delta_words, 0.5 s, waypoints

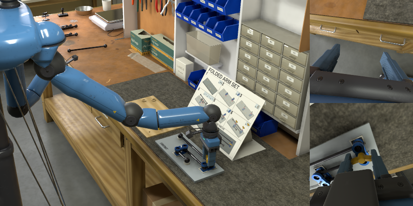R 224 1129 1549, 0 100 0, 28 0 -96, 45. L -443 1091 2212, 27 81 52, 52 33 -78, 94. Base. Camera 1192, 0 48 87, 100 0 0

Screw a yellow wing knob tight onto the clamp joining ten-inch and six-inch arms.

R right 0 cw 65 close 10 L right 0 B500500500
